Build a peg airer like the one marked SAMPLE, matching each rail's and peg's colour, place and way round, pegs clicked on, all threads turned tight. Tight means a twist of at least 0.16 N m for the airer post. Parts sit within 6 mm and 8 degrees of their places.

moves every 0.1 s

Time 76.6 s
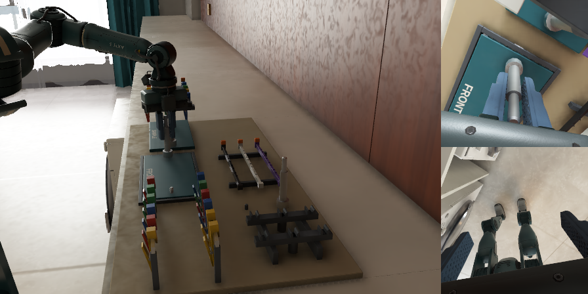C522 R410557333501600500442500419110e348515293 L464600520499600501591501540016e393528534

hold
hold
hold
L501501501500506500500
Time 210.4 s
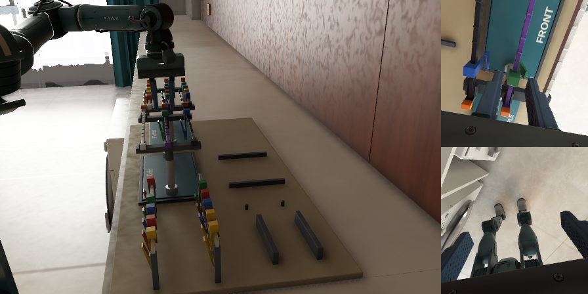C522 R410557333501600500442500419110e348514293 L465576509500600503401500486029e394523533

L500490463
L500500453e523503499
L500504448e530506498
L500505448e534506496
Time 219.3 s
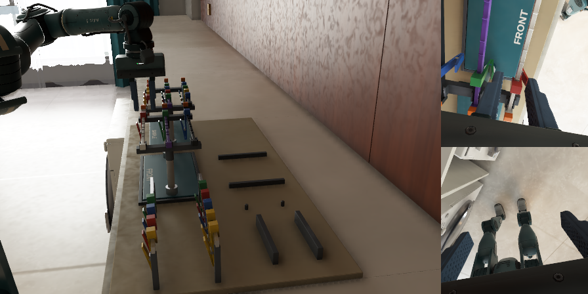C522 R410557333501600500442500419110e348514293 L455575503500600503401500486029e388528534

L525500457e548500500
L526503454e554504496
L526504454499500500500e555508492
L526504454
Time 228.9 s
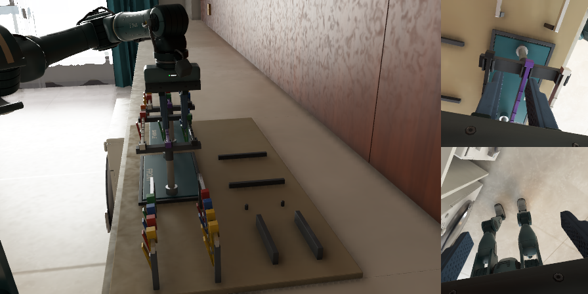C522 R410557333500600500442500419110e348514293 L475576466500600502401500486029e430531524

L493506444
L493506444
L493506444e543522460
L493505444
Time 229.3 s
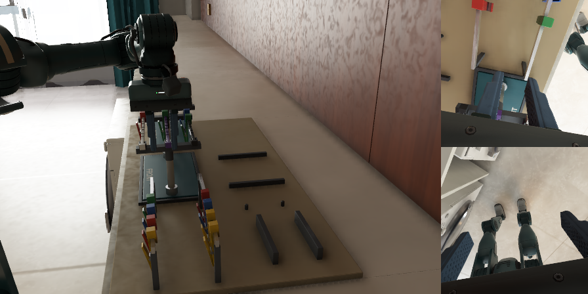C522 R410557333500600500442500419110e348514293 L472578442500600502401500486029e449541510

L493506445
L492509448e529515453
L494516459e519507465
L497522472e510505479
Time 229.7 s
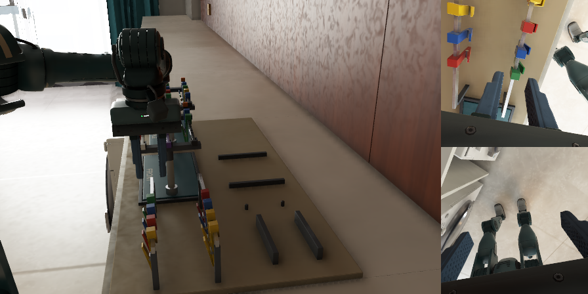C522 R410557333500600500442500419110e348514293 L469583420500600502401500485029e462547491

L499522486
L500517495
L500509499
hold
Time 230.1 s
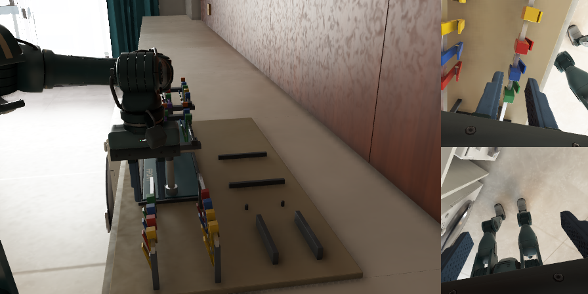C522 R410557333500600500442500419110e348514293 L469590417500600502401500486029e463549489

hold
hold
L501509501
L501519501
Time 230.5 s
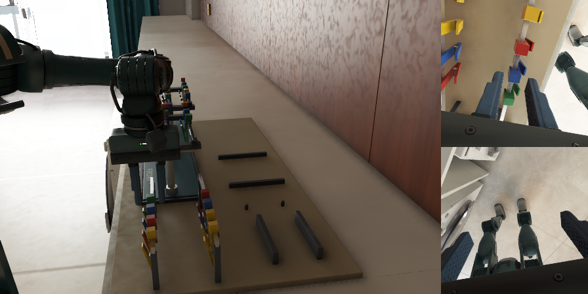C522 R410557333501600500442500419110e348514293 L469592417500600502401500486029e462550489

L501520500
L500515500
L500508500
hold
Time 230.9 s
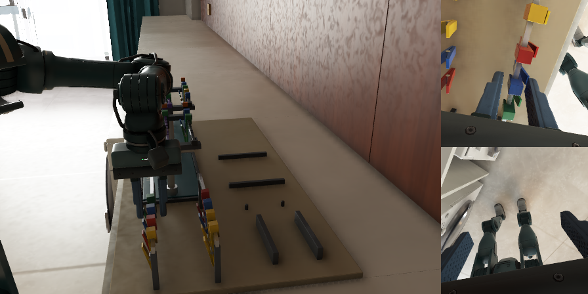C522 R410557333500600500442500419110e348514293 L469598417500600502401500486029e462552490

L500500500
L500500500500500500471
hold
hold
hold
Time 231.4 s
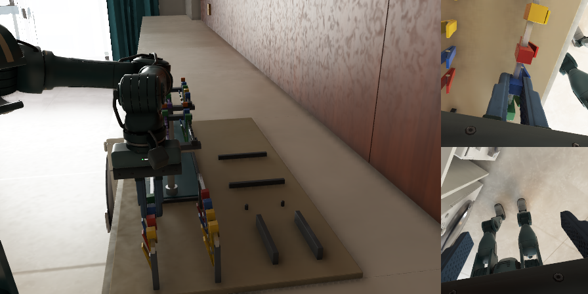C522 R410557333500600500442500419110e348514293 L469598417500600502401500486014e462552490

hold
hold
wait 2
L500487500
L500473500
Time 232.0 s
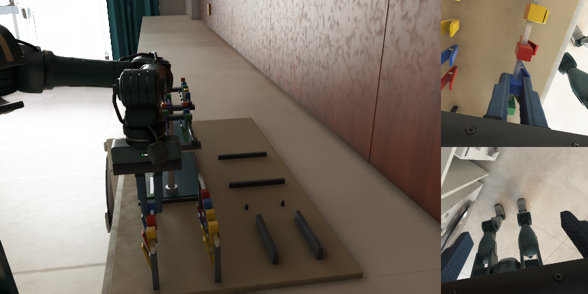C522 R410557333500600500442500419110e348514293 L469594417500600501401500486014e462551490

L499459500
L499452503499500500500
L499455513498500499500
L499464526497500499500
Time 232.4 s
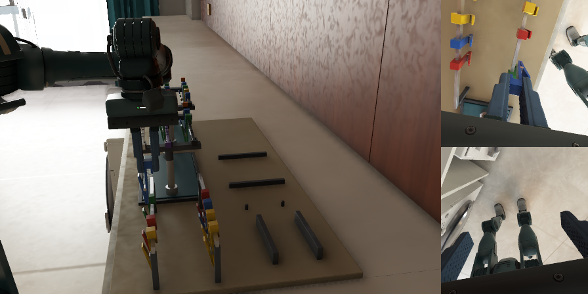C522 R410557333500600500442500419110e348514293 L469575420501600499401501486014e462545490

L498475539496500500500
L498483548495500500500
L498487552495500500500
L498486552496500500500
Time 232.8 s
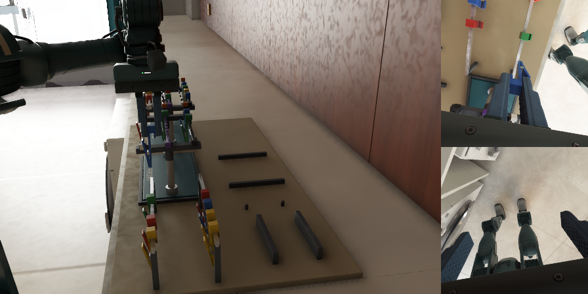C522 R410557333500600500442500419110e348514293 L468568441501600492401500485014e449539510

L497486552496501500500
L497488553496501499500e445484537
L498490553497500499500e446487529
L498493554498500500500e448491523
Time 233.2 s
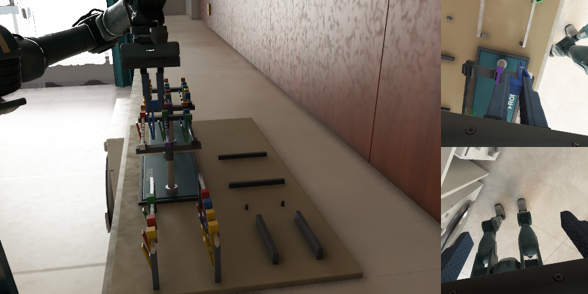C522 R410557333500600500442500419110e347514293 L467563464502599487401500486014e425532527

L498495554e453494517
L498496555
L498497554
L498500552e466489504
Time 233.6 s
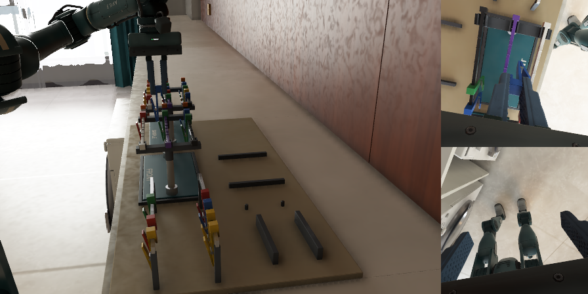C522 R410557333501600500442500419110e347514293 L466561488501599486401500486014e406530533

L499511542505500501500e474487502
L499523531510500501500
L500533518511500501500
L500537509509500501500
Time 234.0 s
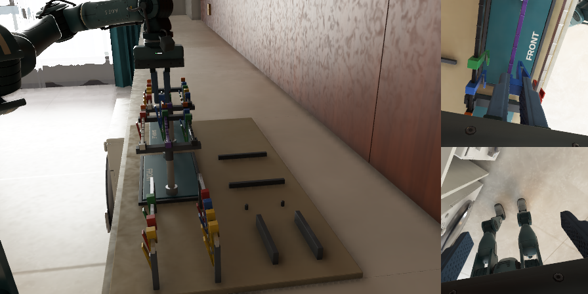C522 R410557333500600500442500419110e347514293 L466572499500600498401499487014e399525533

L500529503506500501500
L500518501
L500508500
hold
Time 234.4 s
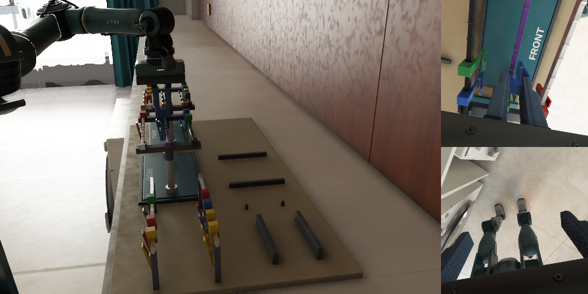C522 R410557333501600500442500419110e348514293 L465579500499600502401499487014e399525533

L500500499
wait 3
L503501501
L505502501500499500500
L504506501
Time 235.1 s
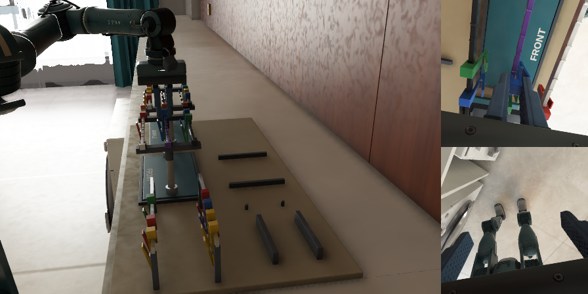C522 R410557333501600500442500419110e348514293 L467579500499600502401499486014e400525533

L502509501
L500510500
L500511500
L500511500
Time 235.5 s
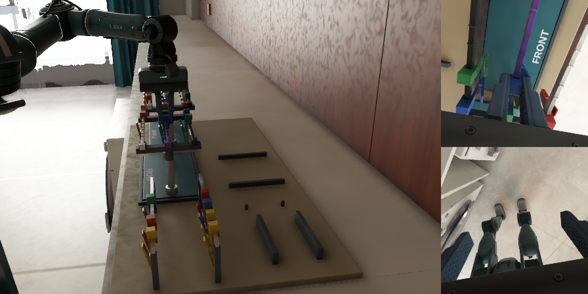C522 R410557333501600500442500419110e348514293 L467583500499600502401499486014e400525533

L500512500e500504501
L500513500
L500511501500500501500
L500508501
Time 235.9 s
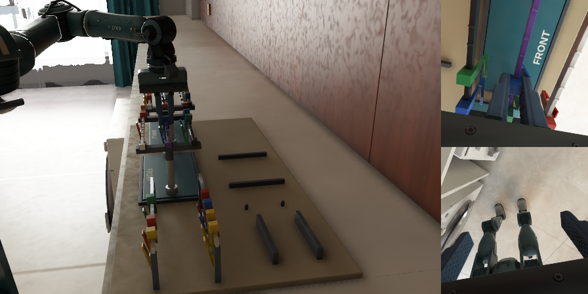C522 R409557333501600500442501419110e348514293 L467583500500600502401501486014e400525533

L499504500
L499501500
L499499500
L499499500500500500500
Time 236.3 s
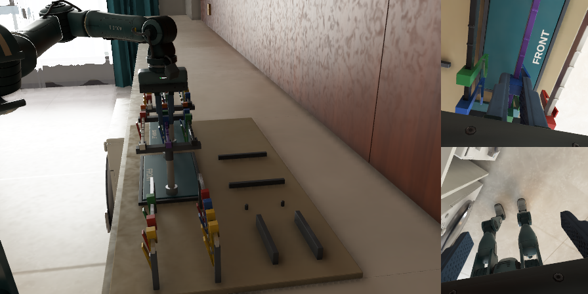C522 R410557333500600500442500419110e348514293 L467583500499600502401500486014e400525533

hold
hold
L500500500500500500515
hold
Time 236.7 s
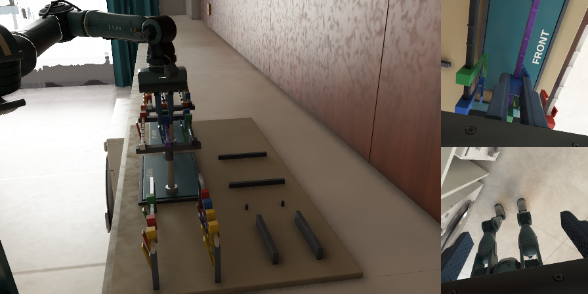C522 R410557333501600500442500419110e348514293 L467583500500600502401500486014e400525533

hold
hold
hold
hold
L500488499
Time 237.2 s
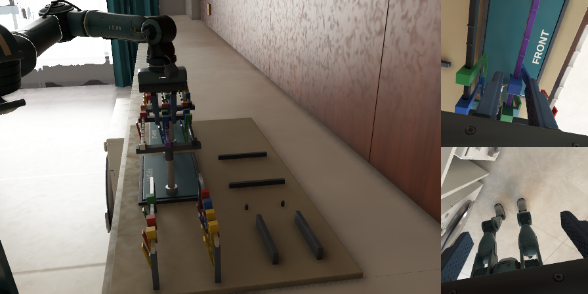C522 R410557333501600500442500419110e348514293 L467583500500600502401500486029e400525533

L501477497
L504475487
L508480475
L512490462
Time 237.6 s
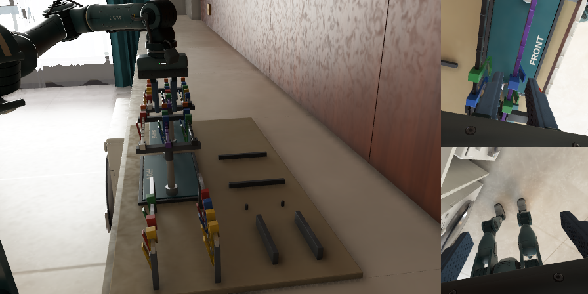C522 R410557333501600500442500419110e348514293 L468573494500600502401500486029e405525532

L515500452e545511491
L516505448
L517505448
L517505448
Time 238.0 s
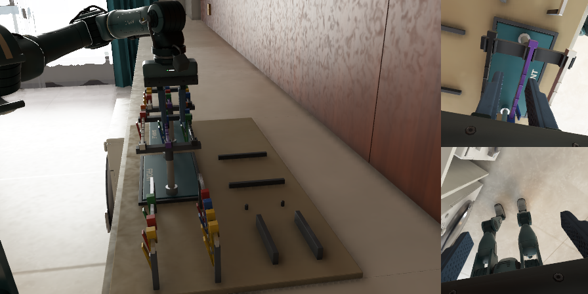C522 R410557333500600500442500419110e348514293 L475574473500600502401500486029e425530527

L517505448
L516505449
L516505449
L516505449
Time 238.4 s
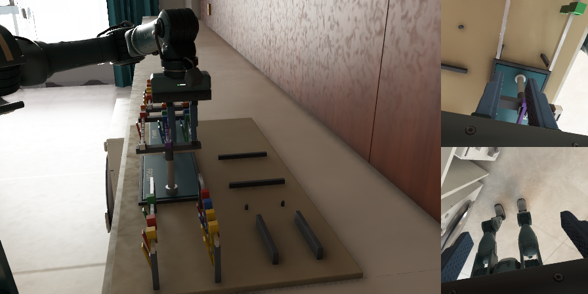C522 R410557333501600500442500419110e348514293 L482577451500600502401500485029e446539513

L517505448499501500500
L517505448e533514453
L516505448500500500500e528507454
L515506449e524500454
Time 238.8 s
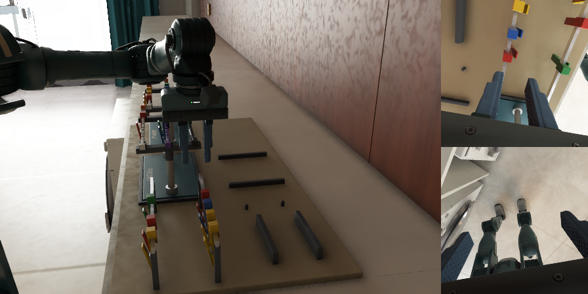C522 R410557333501600500442500419110e348514293 L490579428500600502401500486029e461546493

L515508452e519501456
L512516464e511505469
L508523477
L504522489
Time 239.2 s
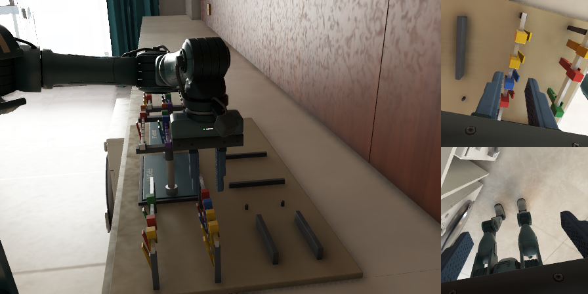C522 R410557333501600500442500419110e348514293 L495586412500600502401500486029e467547478

L502516497
L500509500
hold
hold
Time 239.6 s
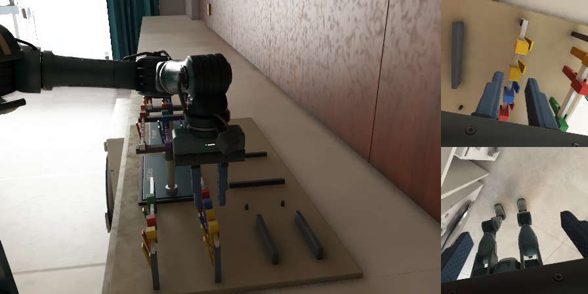C522 R410557333501600500442500419110e348514293 L495590411500600502401500486029e467549478

hold
L501509500
L501518500
L501520500
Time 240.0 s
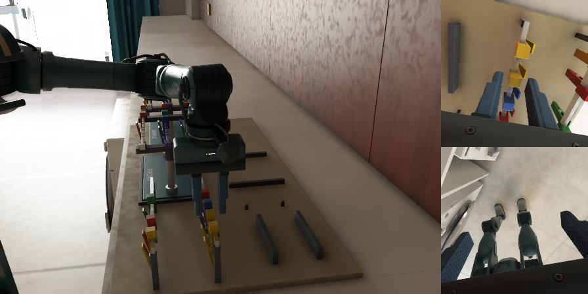C522 R410557333500600500442500419110e348514293 L495595411500600502401500486029e466550478

L500515500
L500508500
L500503500
L500500500
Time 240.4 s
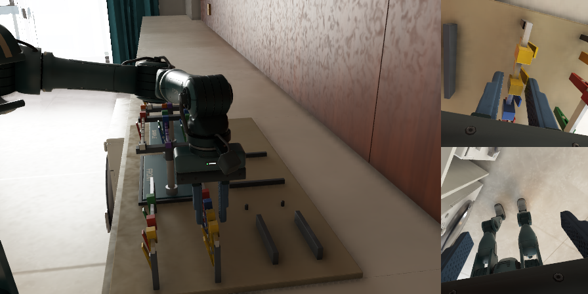C522 R410557333501600500442500419110e348514293 L495598411500600502401500486029e466552479

L500500500500500500471
hold
hold
hold
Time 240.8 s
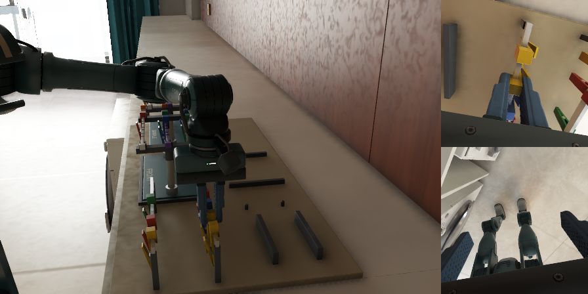C522 R410557333500600500442500419110e348514293 L495598411500600502401500486014e466552479

hold
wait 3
L500487500
L499472500
L499457501
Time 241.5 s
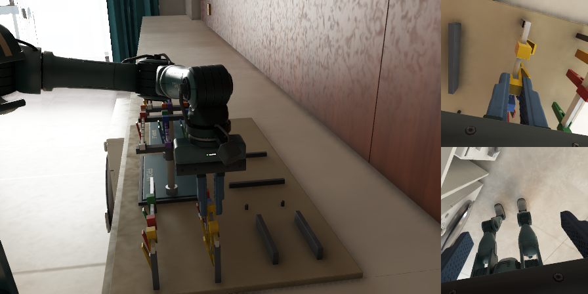C522 R410557333500600500442500419110e348514293 L495592411500600502401500486014e466550478

L498450503499500500500e503478499
L493456513498500500500e498476514
L487466526498500500500
L481477539497500500500
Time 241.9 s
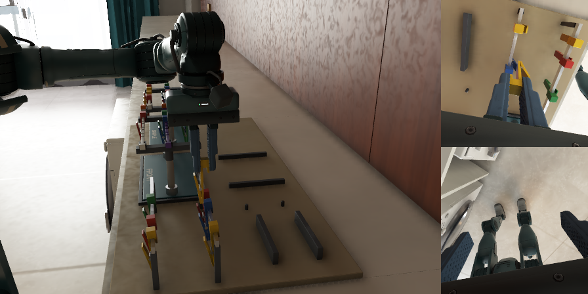C522 R410557333500600500442500419110e348514293 L492574417501600499401501486014e466541484

L477485546496500500500
L475490549496500500500
L475490549496500500500
L475489548496500500500
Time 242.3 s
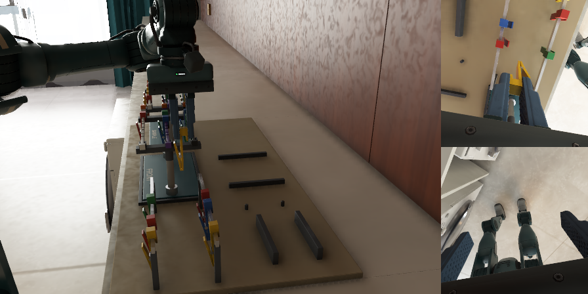C522 R410557333500600500442500419110e348514293 L483568434502600494401501486014e453539505

L475490548496500500500
L475490549496501500500
L476490550497501500500
L475492549498500500500
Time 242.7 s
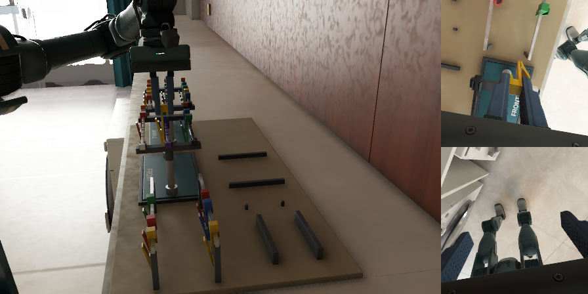C522 R410557333500600500442500419110e348514293 L471563458502599487401500486014e431534524

L475494549
L475495550
L475495550500500501500e439491514
L476496549e436482508
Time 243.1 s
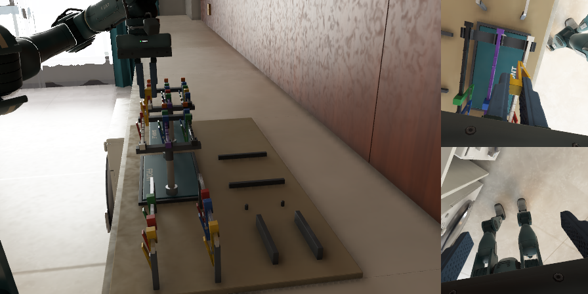C522 R410557333500600500442500419110e348514293 L460561480502599486401500486014e405531533

L478499546501500500500e441482502
L482511537505500501500
L488525526509500502500
L495536515511500502500
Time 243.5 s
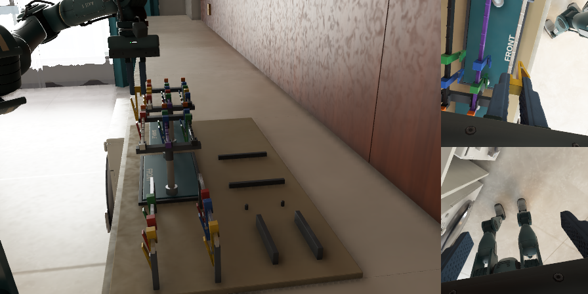C522 R410557333501600500442500419110e347514293 L452565496500600492401499486014e387526533

L499540507510500501500
L500531502
L500519500502500500500
L500509500
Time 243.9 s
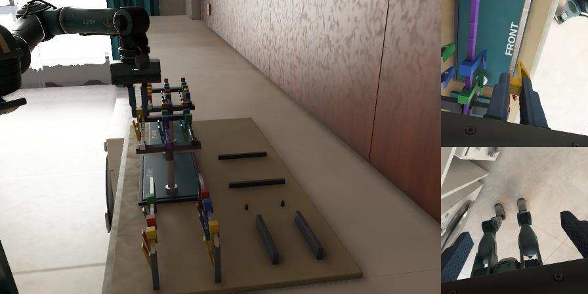C522 R410557333500600500442500419110e348514293 L452578498499600502401499486014e386525533

hold
hold
hold
L503500501
L505502502
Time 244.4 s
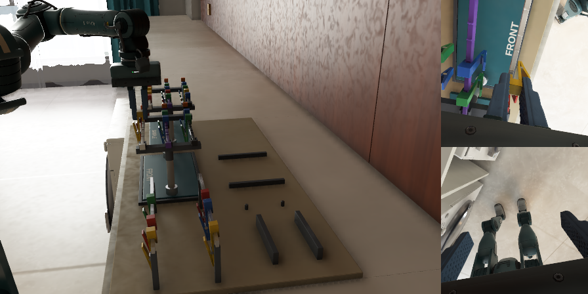C522 R410557333501600500442500419110e348514293 L452579498499600502401499486014e387525533

L504506502500499500500
L501509501
L500510500
L500511500
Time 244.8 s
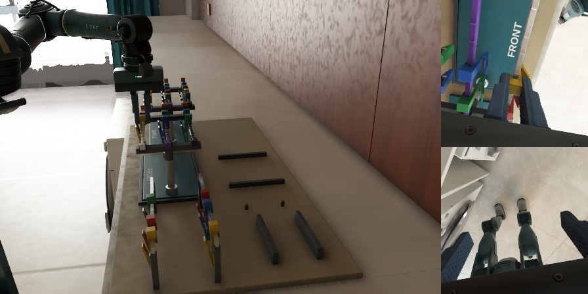C522 R410557333501600500442500419110e348514293 L453582498499600502401499486014e387525533

L500511500
L500513500e500504501
L500513500
hold
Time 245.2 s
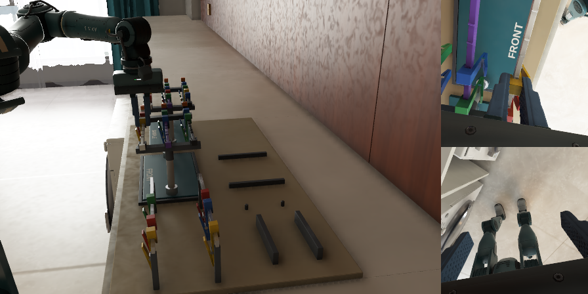C522 R409557333501600500442501419110e348514293 L453583498501600502401501485014e387526533

L500508500
L499505500
L499502500
L499500500500500500500
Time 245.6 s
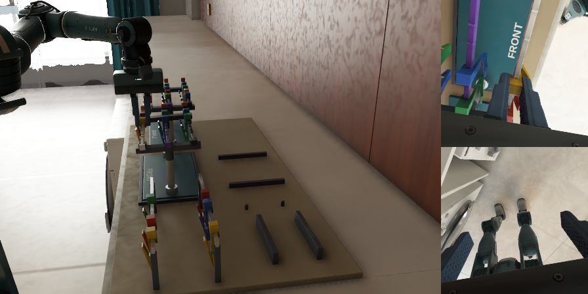C522 R410557333501600500442500419110e348514293 L453583498500600502401500485014e387526533

hold
hold
hold
L499500499500501500515
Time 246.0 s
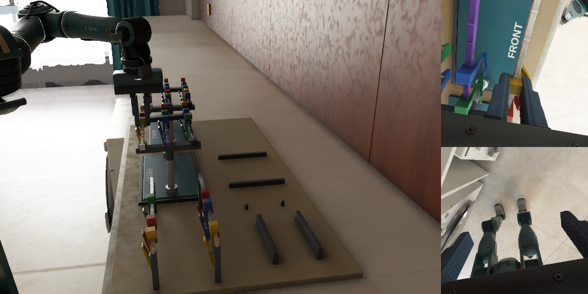C522 R410557333500600500442500419110e348514293 L453583498500600502401500485014e387526533

hold
L500500500
hold
hold
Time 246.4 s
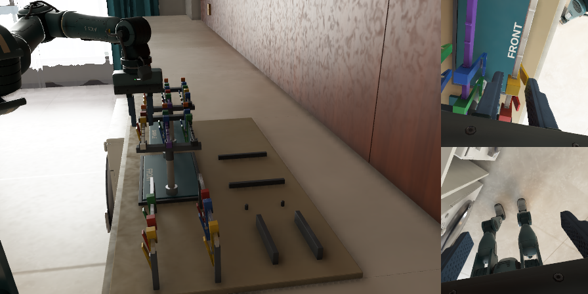C522 R410557333501600500442500419110e348514293 L453583498500600502401500486029e387526533

hold
L500489499
L500478497
L502475488
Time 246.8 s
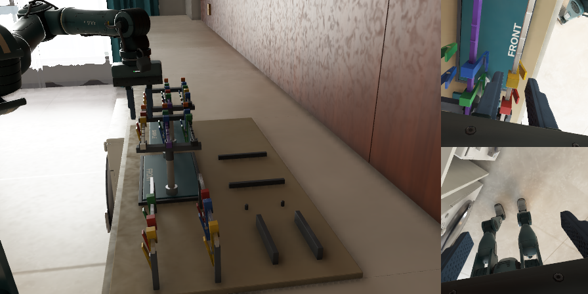C522 R410557333501600500442500419110e348514293 L453577497500600502401501486029e387525533

L504480476e521501501
L507490463
L509499453
L510503448
